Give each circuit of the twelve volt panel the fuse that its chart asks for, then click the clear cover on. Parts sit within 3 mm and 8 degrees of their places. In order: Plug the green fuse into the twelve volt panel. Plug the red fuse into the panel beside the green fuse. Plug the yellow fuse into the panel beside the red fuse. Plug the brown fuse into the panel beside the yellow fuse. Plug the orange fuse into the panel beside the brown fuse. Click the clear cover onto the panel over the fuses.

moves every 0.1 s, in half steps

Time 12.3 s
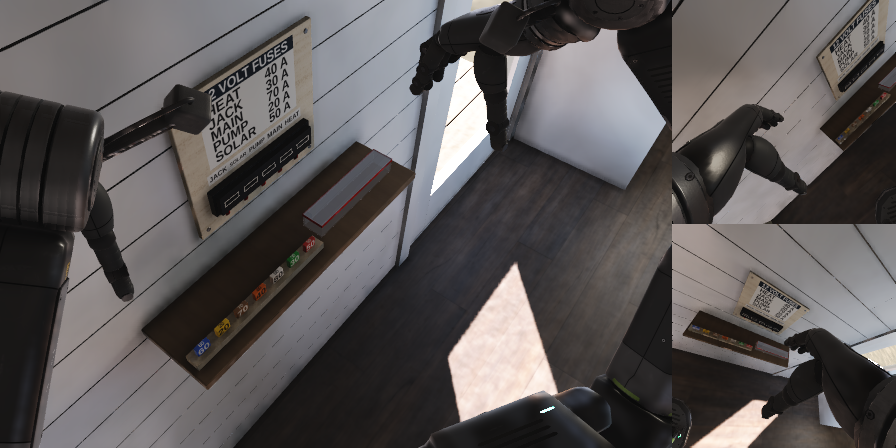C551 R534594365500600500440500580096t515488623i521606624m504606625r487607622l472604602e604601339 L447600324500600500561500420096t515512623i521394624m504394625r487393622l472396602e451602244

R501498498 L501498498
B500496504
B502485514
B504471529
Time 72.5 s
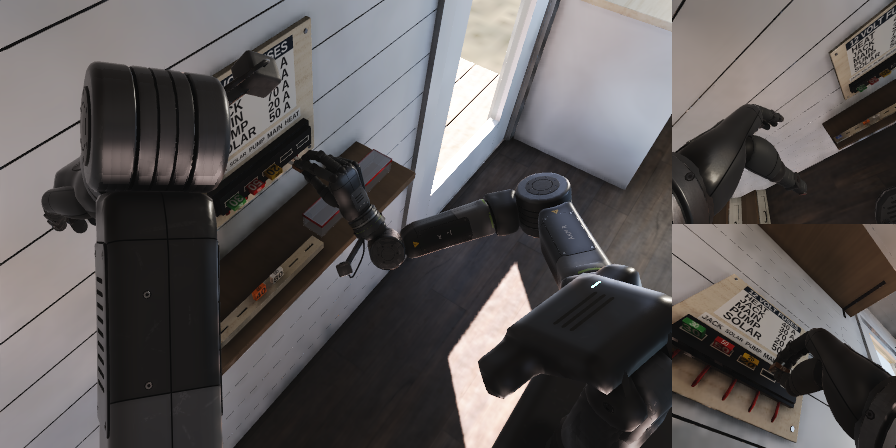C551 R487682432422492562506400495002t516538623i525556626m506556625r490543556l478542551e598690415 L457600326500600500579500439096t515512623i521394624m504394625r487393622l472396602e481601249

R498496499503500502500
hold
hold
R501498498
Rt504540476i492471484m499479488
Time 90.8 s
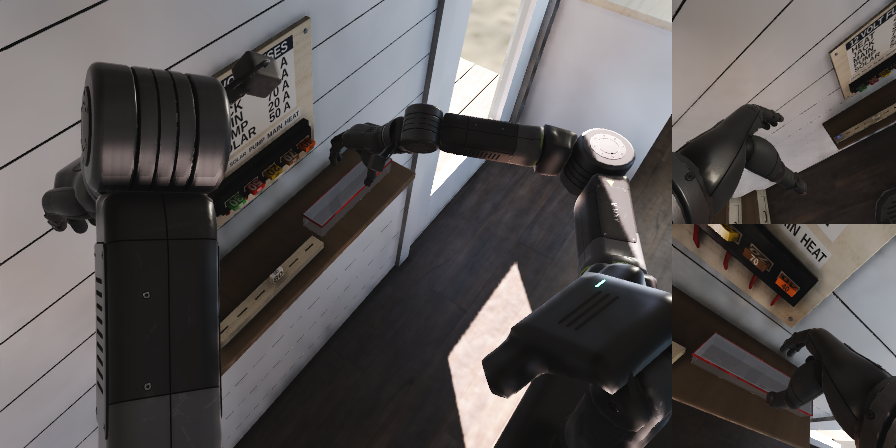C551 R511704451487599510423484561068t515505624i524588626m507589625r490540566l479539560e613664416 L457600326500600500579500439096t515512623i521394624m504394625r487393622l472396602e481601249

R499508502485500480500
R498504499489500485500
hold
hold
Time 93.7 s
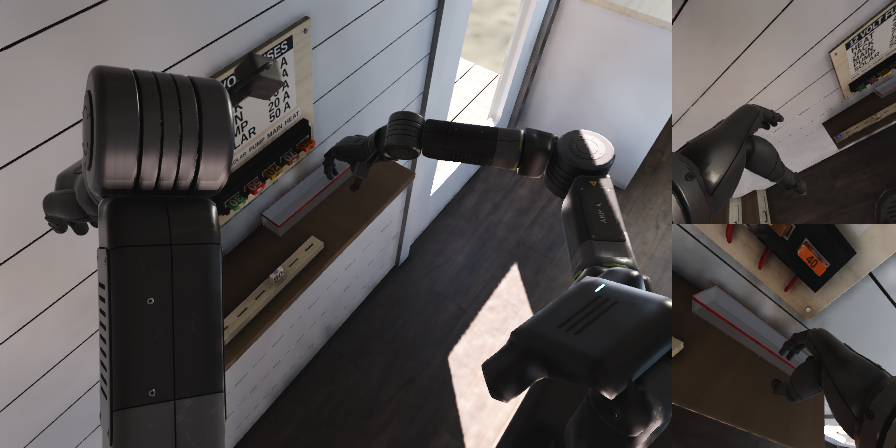C551 R508714453493600505422492562041t515525624i523582625m506581624r490540566l479539560e606666417 L458600325500600500579500439096t515512623i521394624m504394625r487393622l472396602e481601250

Rt500504500i501500500
Rt500503500
Rt500503500
R505534496t500503500m501501501
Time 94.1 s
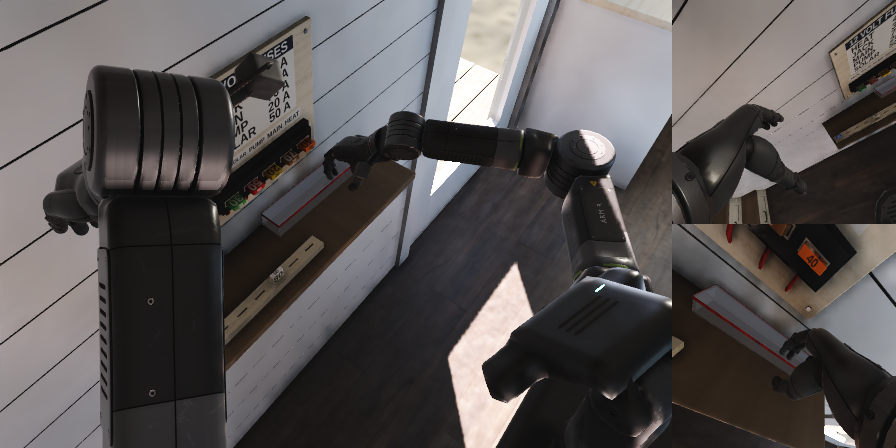C551 R508714453494600505422492562037t515530624i523582625m506582624r490540566l479539560e606666417 L458600325500600500579500439096t515512623i521394624m504394625r487393622l472396602e481601250

Rt500503500
hold
Rt500502500m500501501
Rt500502500
Rt499503500
hold
Rt500503500
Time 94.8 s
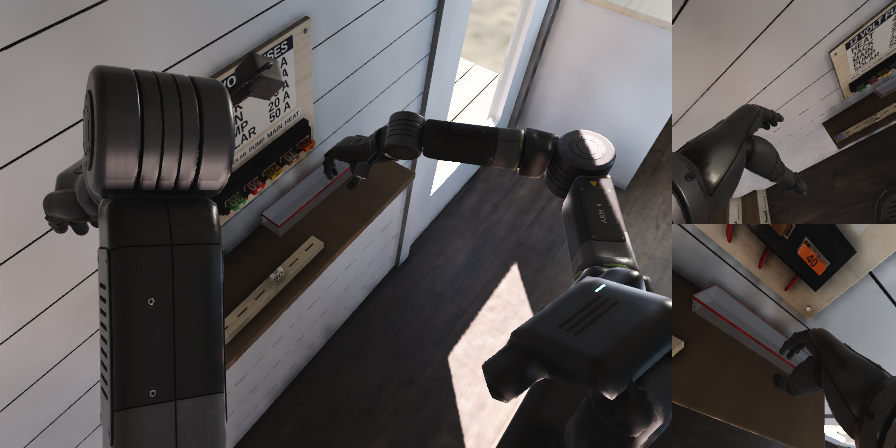C551 R508714453494600504422492562033t515534624i523583625m506582624r490540566l479539560e606666417 L458600325500600500579500439096t515512623i521394624m504394625r487393622l472396602e481601250

Rt500503500
Rt500503500
Rt500503500
Rt500503500
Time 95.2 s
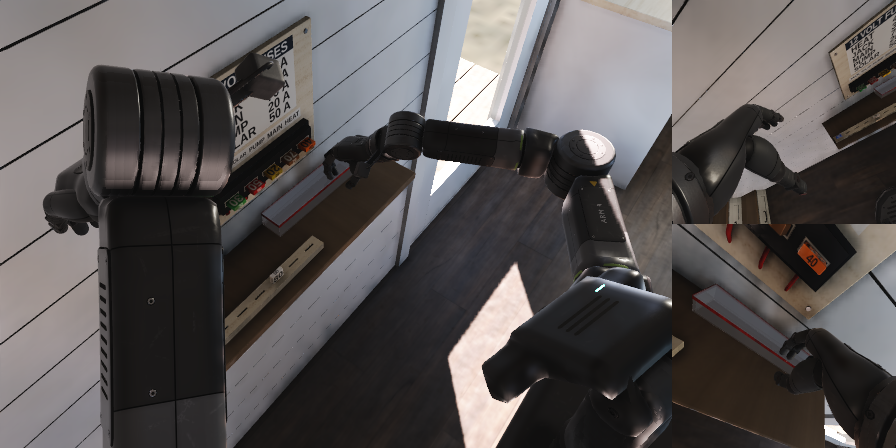C551 R508714453494600504422492562030t515538624i523583625m506582624r490540566l479539560e606666417 L458600325500600500579500439096t515512623i521394624m504394625r487393622l472396602e481601250

Rt500503500
Rt500503500
Rt500503500
Rt500501499i500498500m500499501
Rt501508497i500494501m500495501r500500499l500500499
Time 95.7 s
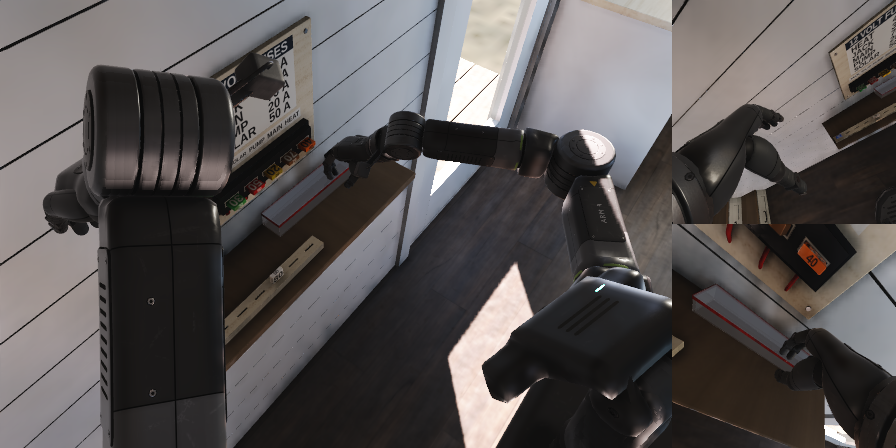C551 R508714453494600504422492562026t515542624i523583625m506582624r490540566l479539560e606666417 L458600325500600500579500439096t515512623i521394624m504394625r487393622l472396602e481601250

Rt502517493i500488500m500490500r500500497l500500498
Rt503526487i499483499m500485498l501500497
Rt503522488i499483498m500486497r500500497
R507536493494498488500t501513493i499484498m500489498r500500497l501501497
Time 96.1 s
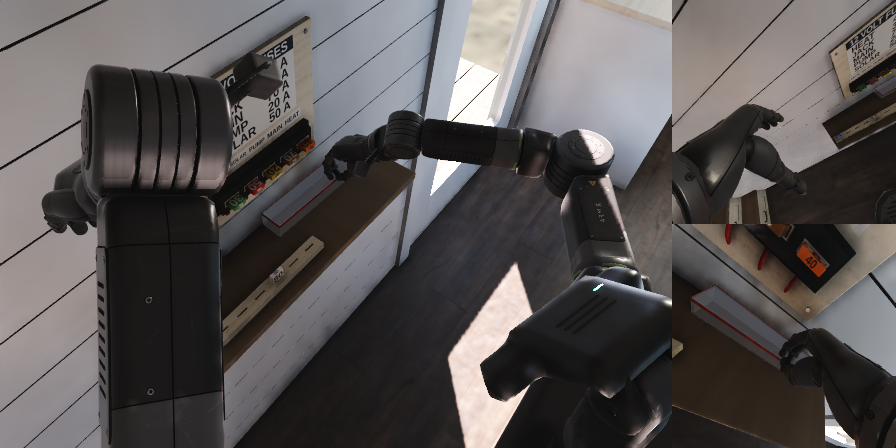C551 R507714453493600504422492562000t517561616i523578625m506571623r490540563l479539557e606666417 L458600325500600500579500439096t515512623i521394624m504394625r487393622l472396602e481601250

R509536494t500504499r500500497
Rt499500502i500493500m500499501r500500497l500500498
Rt499495504i501498501m500503501r500500497l500500498
Rt498488506i501505503m500507502l500500498
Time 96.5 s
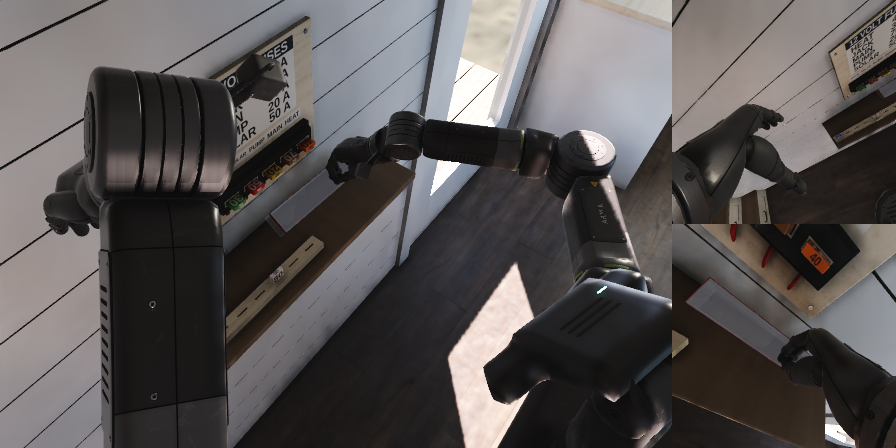C551 R508715452495600504421494562000t517563616i523567623m506565622r490540560l479539554e606666417 L458600324500600500579500439096t515512623i521394624m504394625r487393622l472396602e481601250

Rt498483507i501507503m500509503r500501497l500501498
Rt498484506i501508503r500501499
R499520504t499485505
R497500505t499488502i502505503m501504502r499500503l500500502
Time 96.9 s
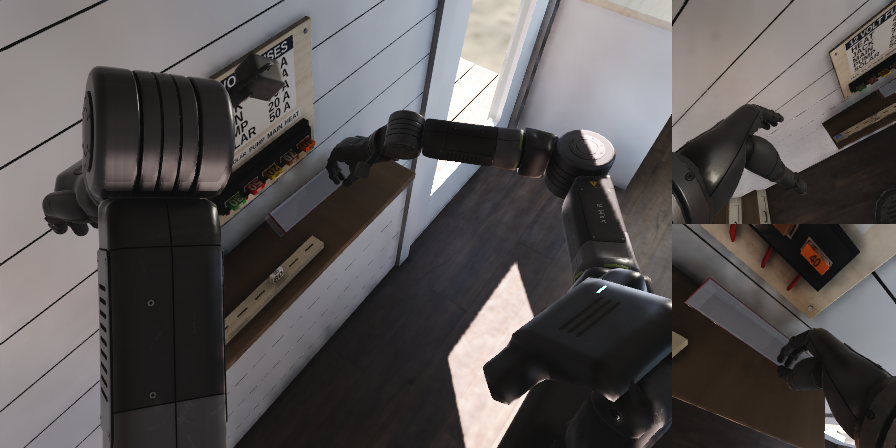C551 R508714452495600504421494562003t515548622i523566623m506566623r490541558l479540552e605666417 L458600324500600500579500439096t515512623i521394624m504394625r487393622l472396602e481601250

R492486501t500480501i501503502m501502502r500499504l500499505
R492480494t500476501i501507501m501504501r500499507l500499504
R489480485503500502500t500475500i500512500m500509500
R485484480509500511500t500478500i500515500m500515500r500500504l500500502
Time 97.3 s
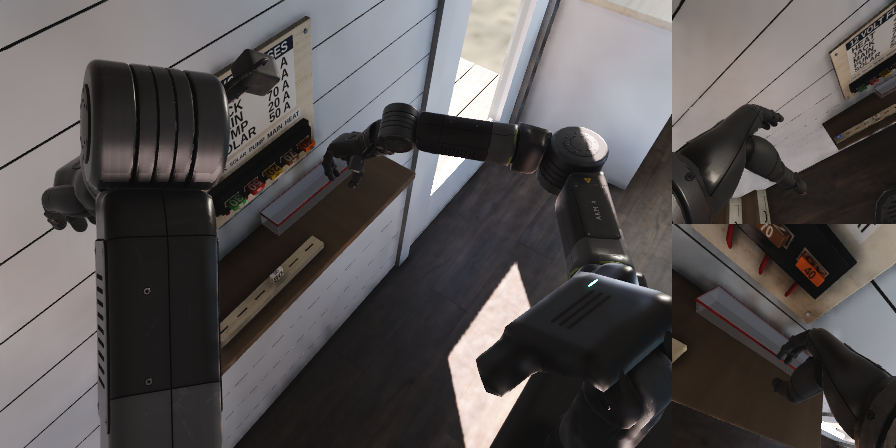C551 R506712452497600502421496562036t515523624i524574626m507573625r490540564l478539557e604665417 L457600326500600499579500439096t515512623i521394624m504394625r487393622l472396602e481601250

R474496477516500519500t500482501i500514500m500516500
R459508478518500523500
R453516479519500525500l500500502
R458520483517500524500
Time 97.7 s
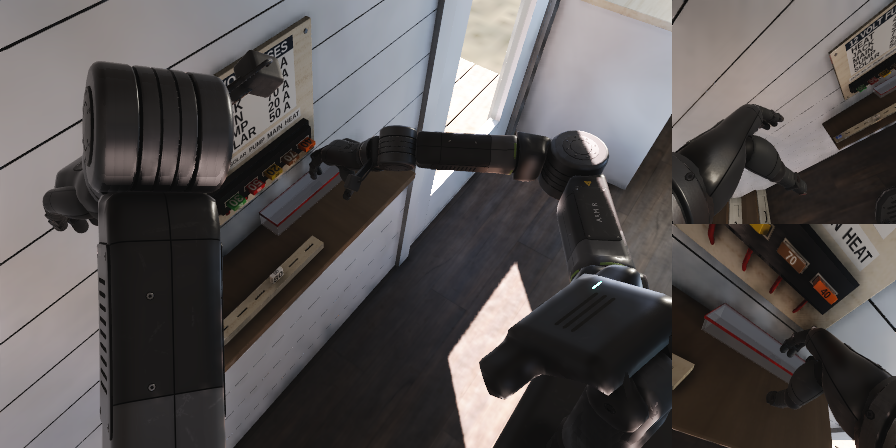C551 R499713449483598514423478561068t515505625i524588626m507588625r490540566l478539558e604667417 L458600325500600500579500439096t515512623i521394624m504394625r487393622l472396602e481601250

R472518488515500520500l501500501
R484514491511498515500
R495510494508498510500
R500508497e503502500
